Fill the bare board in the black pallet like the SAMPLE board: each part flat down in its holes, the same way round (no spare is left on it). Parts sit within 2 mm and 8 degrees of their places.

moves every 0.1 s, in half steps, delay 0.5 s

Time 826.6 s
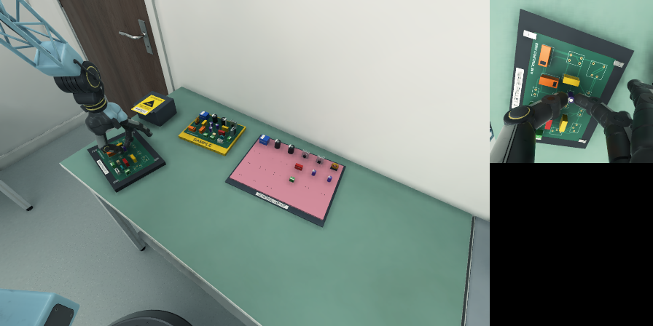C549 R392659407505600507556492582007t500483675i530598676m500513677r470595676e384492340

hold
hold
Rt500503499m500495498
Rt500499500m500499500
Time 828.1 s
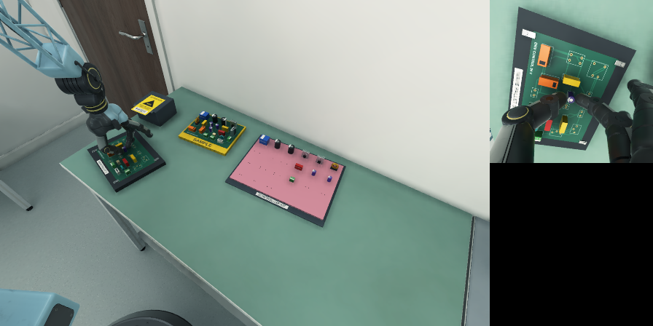C549 R392659407505600507556492582013t500480675i530598676m500517678r470595676e384493340

R636496493500568500500i500509492m500501500r500511492
R641500490500570500500i500509492r500506495
R644500490498570501500i500507494
R644500490498572501500r500502498
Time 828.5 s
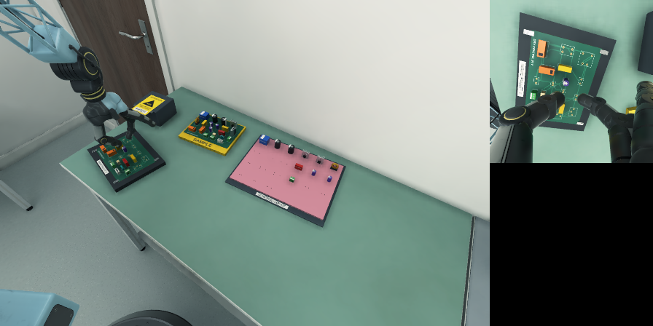C549 R398648406505600507564491576020t500477675i530612667m500521678r470609669e385486334

R642500491500572500500i500504497
R642500491502570499500i500502498
R643500488500570500500
R643502488500570500500
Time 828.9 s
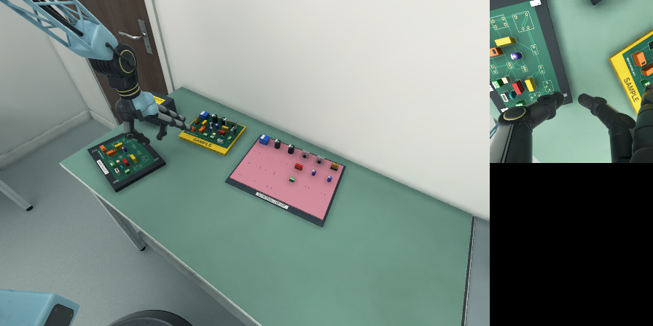C549 R426646404507600503593492537022t500476676i530620661m500521678r470623658e393487336

R642500491500570500500
R641500490500570500500
R643500488502570499500
R643502488502570499500
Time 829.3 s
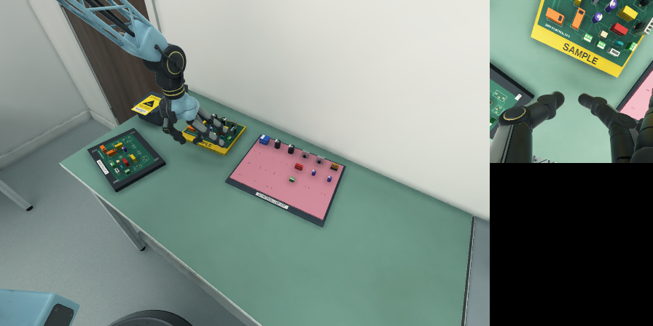C549 R457646402506600499598494483022t500476676i530624657m500522678r470622659e404493341

R643500488502570499500
R644500490502570499500
R643500488502570499500
R641502490502570499500
